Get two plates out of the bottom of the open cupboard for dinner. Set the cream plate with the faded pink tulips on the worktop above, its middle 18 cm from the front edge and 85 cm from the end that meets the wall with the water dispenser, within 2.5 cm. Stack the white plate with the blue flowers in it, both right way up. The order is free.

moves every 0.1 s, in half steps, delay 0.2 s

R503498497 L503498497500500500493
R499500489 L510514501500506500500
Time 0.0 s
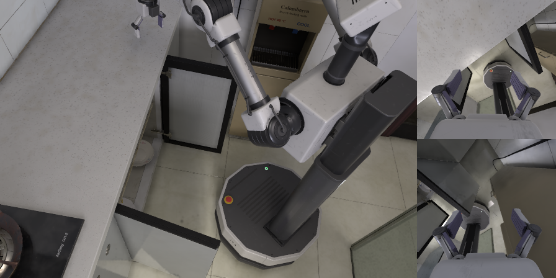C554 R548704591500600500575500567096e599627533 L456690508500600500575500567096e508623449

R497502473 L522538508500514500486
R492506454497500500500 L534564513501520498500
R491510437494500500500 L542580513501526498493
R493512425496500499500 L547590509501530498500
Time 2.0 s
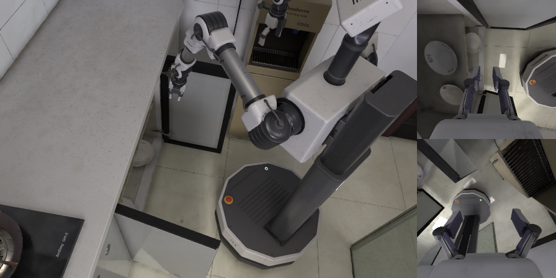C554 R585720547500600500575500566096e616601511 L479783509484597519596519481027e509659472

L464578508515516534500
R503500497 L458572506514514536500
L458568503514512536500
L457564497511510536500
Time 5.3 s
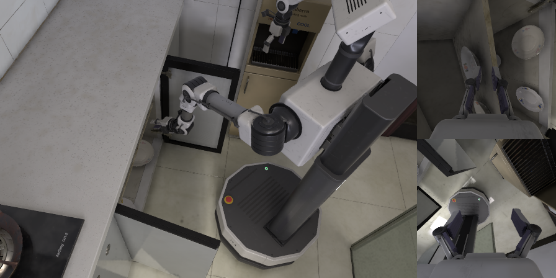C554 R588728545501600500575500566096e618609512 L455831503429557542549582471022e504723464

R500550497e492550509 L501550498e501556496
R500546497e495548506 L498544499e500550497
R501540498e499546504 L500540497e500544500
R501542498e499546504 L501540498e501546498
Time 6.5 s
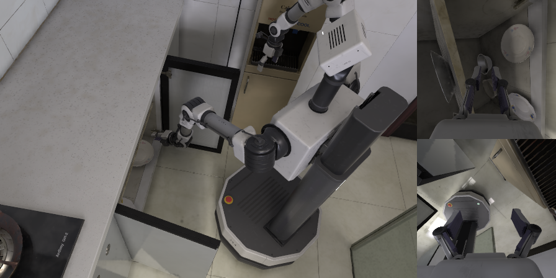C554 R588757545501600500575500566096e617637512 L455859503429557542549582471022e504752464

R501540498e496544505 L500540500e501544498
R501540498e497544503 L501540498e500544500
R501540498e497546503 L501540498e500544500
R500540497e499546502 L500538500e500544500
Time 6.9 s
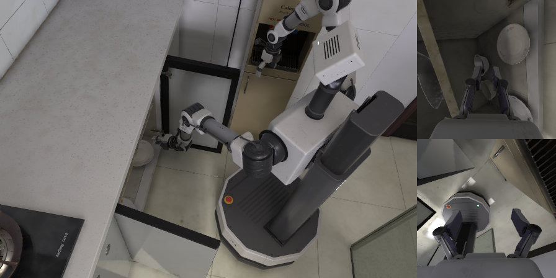C554 R588766545501600500575500566096e617645512 L455868503429557542549582471022e504761464

R500542497e496546505 L500542500e500546500
R501542498e498546506 L501542498e501546498
R501542498e498546506 L501542498e500546500
R500542500e498546506 L500542500e501546498
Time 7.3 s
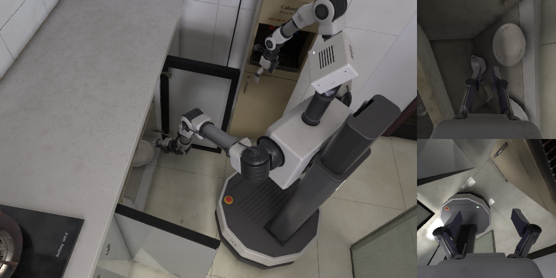C554 R588775545501600500575500566096e617654512 L456877503429557542549582471022e504770464

R500540500e498546506 L500540500e501544498
R501540498e499544504 L501538498e500542500
R501542498e499546504 L501540498e500544500
R501542498e497546503 L500542500e501548498
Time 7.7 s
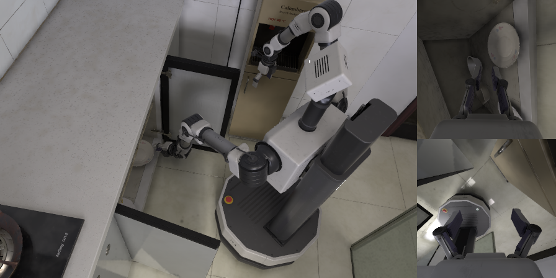C554 R588784545501600500575500566096e617663512 L455886503429557542549582471022e504779464

R501540498e497546503 L500540500e500544500
R501540498e497544503 L500540500e500544500
R501540498e497546503 L501540498e500544500
R500544500e496548505 L501544498e501548498
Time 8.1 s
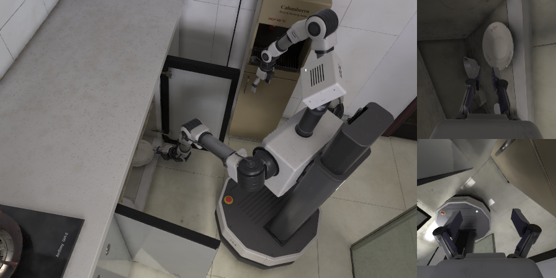C554 R588793545501600500575500566096e617672512 L455895503429557542549582471022e504788464

R500542500e497546503 L500540500e500546500
R501542498e497546503 L500540500e500544500
R501542498e497546503 L500542500e501546498
R501544498e496546505 L501544498e501548498
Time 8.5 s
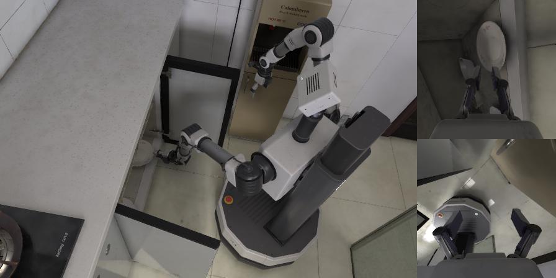C554 R588802545501600500575500566096e617681512 L455904503429557542549582471022e504797464

R500542500e497546503 L500542497e501546498
R501542498e497546503 L498540499e500546500
R500540497e499544502 L500538500e500544500
R500534497e500542500 L500534500e499538502
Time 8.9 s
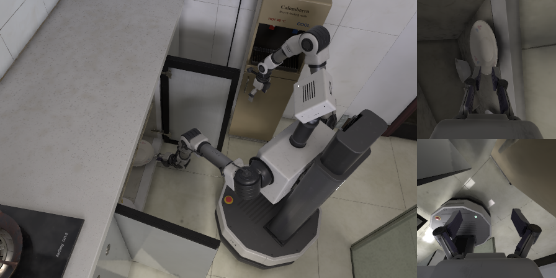C554 R588811545501600500575500566096e617691512 L455914503429557542549582471022e504806464

R501528498e505538497 L501528498e497532503
R501520498e504530498 L500522500e499524502
R500514500e500520503 L500514500e500520500
R500508500e498512506 L500508500
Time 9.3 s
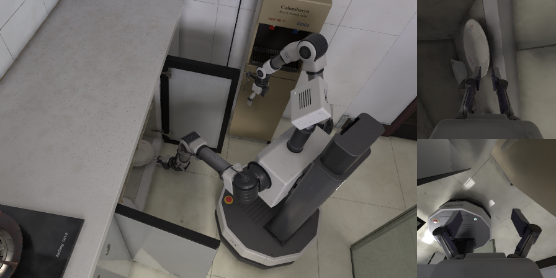C554 R589817545501600500575500566096e618698511 L455920503429557542549582471022e504812465

hold
hold
hold
L485504505500498500500
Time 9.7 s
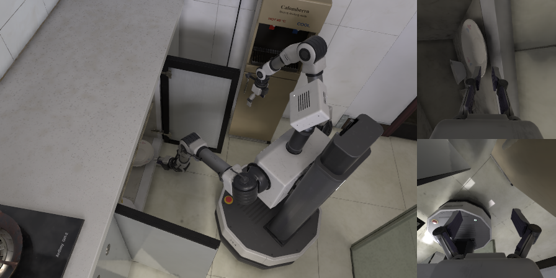C554 R588818545501600500575500566096e618699511 L455921503429557542549582471022e504813465

L470512514
L457520519500498500500
L455524522500498500500
L460526521
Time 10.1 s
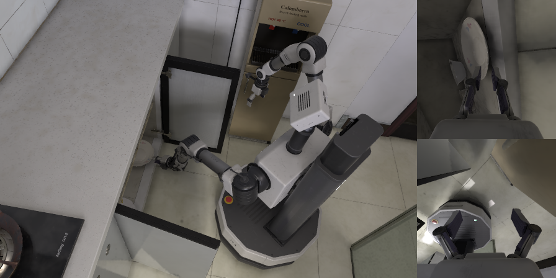C554 R588818545501600500575500566096e618699511 L450924505429557541550582472022e504818462

L469522518
L475518513
L481514510500500500478
L490508505
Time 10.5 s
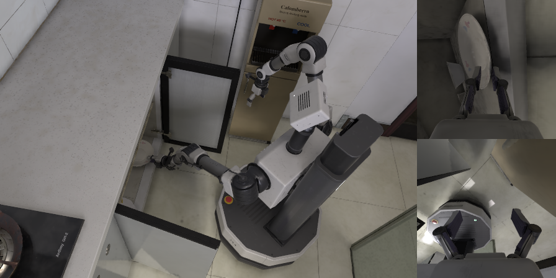C554 R588818545501600500575500566096e618699511 L442929509429557540550582472022e506829457

L497502503
L500496500
hold
L500492500
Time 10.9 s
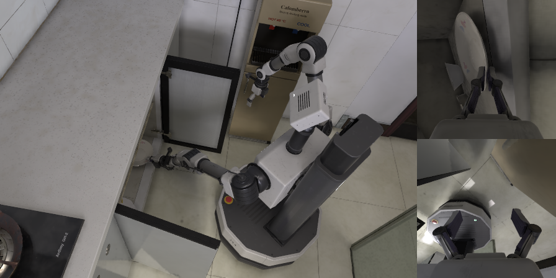C554 R588819545501600500575500566096e618699511 L441931510429558540551581471006e507833455

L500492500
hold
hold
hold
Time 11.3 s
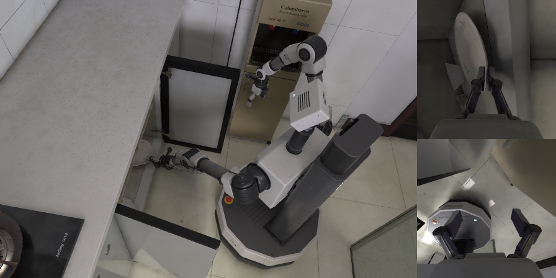C554 R588819545501600500575500566096e618699511 L441930510429558540551581471006e506832455

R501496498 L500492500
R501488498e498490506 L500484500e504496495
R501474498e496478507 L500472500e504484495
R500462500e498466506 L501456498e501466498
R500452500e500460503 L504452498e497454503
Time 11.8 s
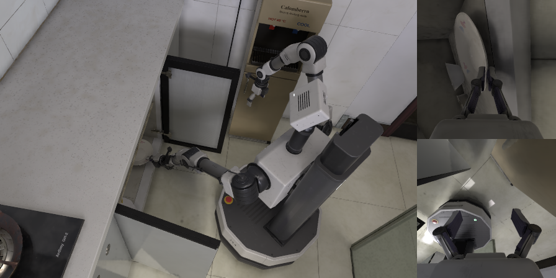C554 R588817545501600500575500566096e618697511 L441928510429558540551581471007e506829455

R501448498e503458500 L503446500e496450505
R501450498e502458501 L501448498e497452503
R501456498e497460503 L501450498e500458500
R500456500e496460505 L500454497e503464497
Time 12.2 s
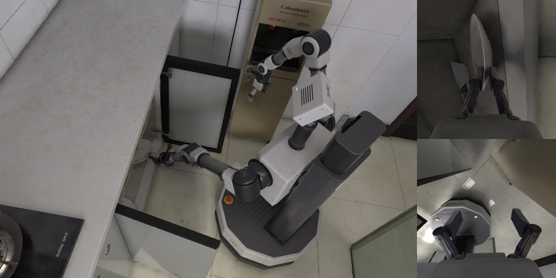C554 R588807545501600500575500566096e619687510 L441918510429558540550582472013e505818456

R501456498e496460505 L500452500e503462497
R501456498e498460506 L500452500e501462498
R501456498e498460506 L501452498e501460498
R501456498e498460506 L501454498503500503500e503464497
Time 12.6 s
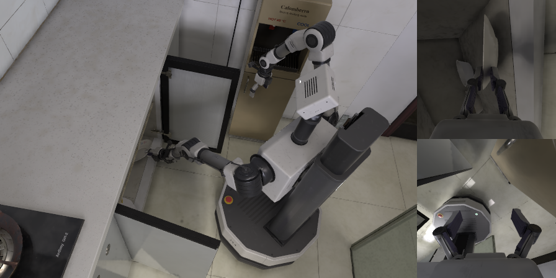C554 R588798545501600500575500566096e619678510 L441909510429558540551581471017e505809457

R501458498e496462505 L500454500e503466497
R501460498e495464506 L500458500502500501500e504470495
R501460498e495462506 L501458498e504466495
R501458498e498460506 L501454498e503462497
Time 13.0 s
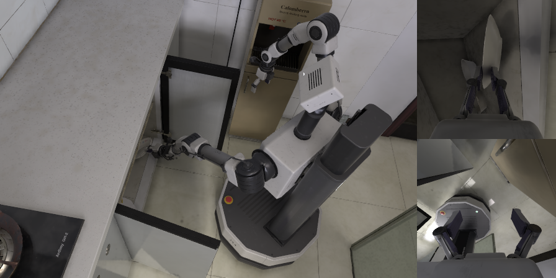C554 R588789545501600500575500566096e619670510 L441900510429558540550582472019e505800456

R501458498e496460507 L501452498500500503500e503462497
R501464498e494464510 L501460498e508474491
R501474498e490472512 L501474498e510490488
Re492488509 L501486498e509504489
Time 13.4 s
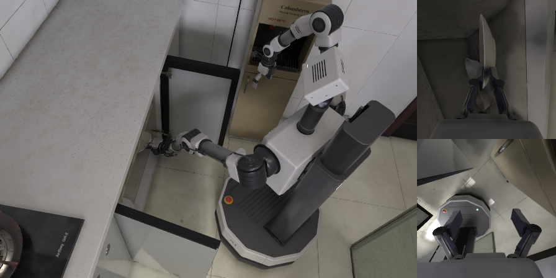C554 R588781545501600500575500566096e619661511 L441891510429558540550582472012e506792456

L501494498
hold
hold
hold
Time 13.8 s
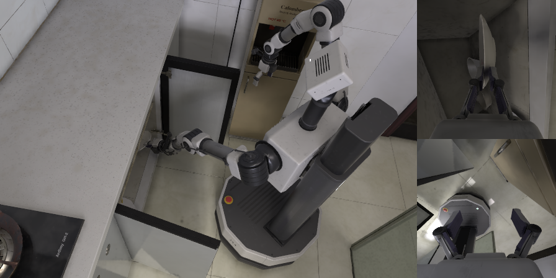C554 R588779545501600500575500566096e618659511 L441890510429558540550582472012e507792455

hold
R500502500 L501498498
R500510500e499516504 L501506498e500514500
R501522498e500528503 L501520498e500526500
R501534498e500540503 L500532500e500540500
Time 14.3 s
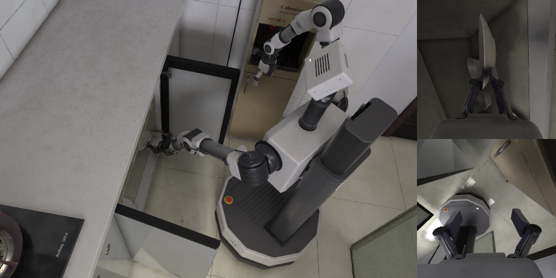C554 R588779545501600500575500566096e618660512 L441890510429558540550582472012e507793455

R501546498e496548507 L500544500e505556494
R501556498e492554512 L501554498e510572488
R501554498e494552510 L501550498e510568488
R501546498e496548507 L501542498e505556494
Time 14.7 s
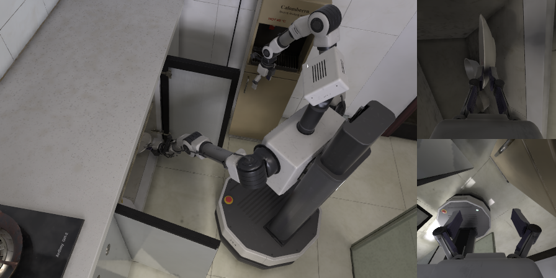C554 R588788545501600500575500566096e617669512 L441899510429558540551581471012e507804454

R501540498e499546504 L501538498e503548497
R501540498e499546504 L501538498e501548498
R501542498e497546503 L500538500e501548498
R501540498e497546503 L500538500e501546498
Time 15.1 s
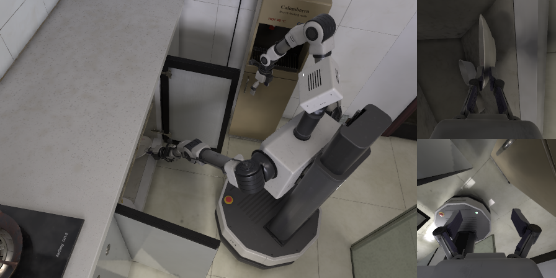C554 R588798545501600500575500566096e617679512 L441909510429558540550582472012e508814453

R501542498e499546504 L501540498e503548497
R500542500e499546504 L501540498e503548497
R500542500e498548506 L501542498e503548497
R501542498e499546504 L501540498e501546498
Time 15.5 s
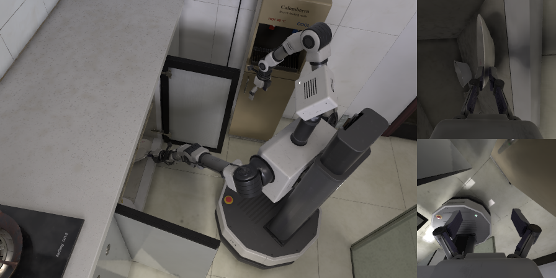C554 R588807545501600500575500566096e617688512 L441918510429558540550582472010e508823453

R501540498e500544503 L501538498e499542502
R501532498e504542498 L500528500e492528509
R501518498e503530497 L500518500e493518508
hold
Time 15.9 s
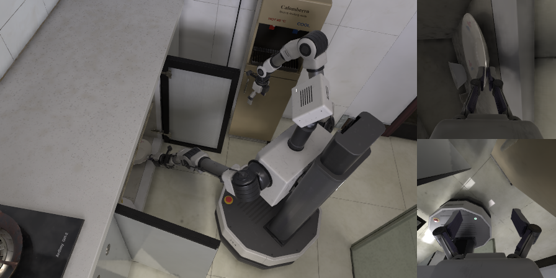C554 R588816545501600500575500566096e618697512 L441927510429558540550582472007e507831454

R500500500
hold
L501496498
hold
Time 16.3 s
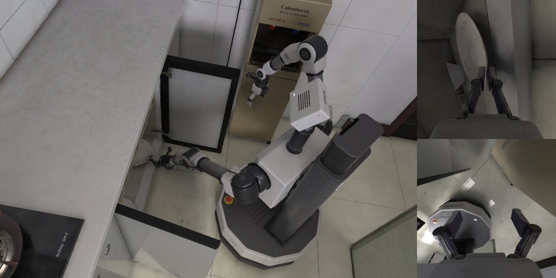C554 R588818545501600500575500566096e618698511 L441929510429558540550582472006e507831455

hold
R501502498
R501512498e499514504 Le493496508
R501520498e499524504 Le487490515
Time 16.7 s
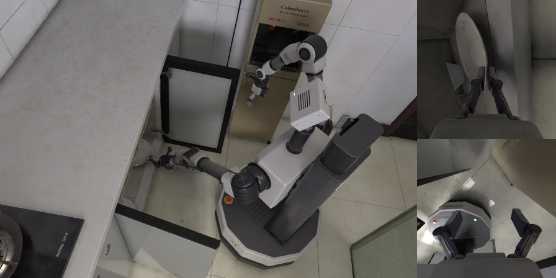C554 R588818545501600500575500566096e618699511 L441929510429558540550582472006e506831455

R501522498e500526503 Le487492515
R501512498e499518504
hold
R501500498
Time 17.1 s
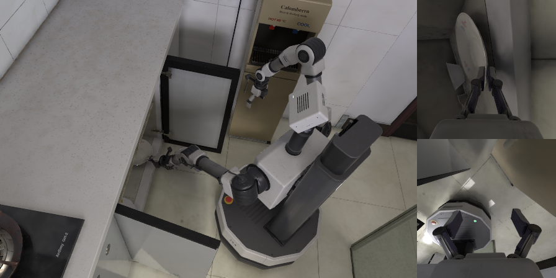C554 R588822545501600500575500566096e618703511 L441929510429558540550582472006e504829458

hold
hold
hold
L500498500502500501516
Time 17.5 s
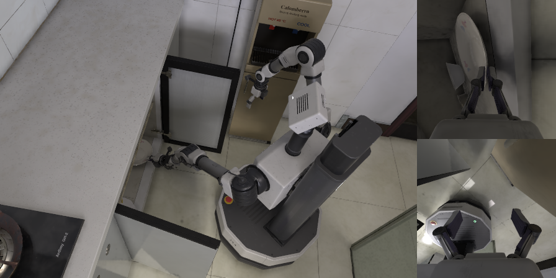C554 R588822545501600500575500566096e618703511 L441929510429558540550581472006e504829458

hold
hold
hold
L500498500
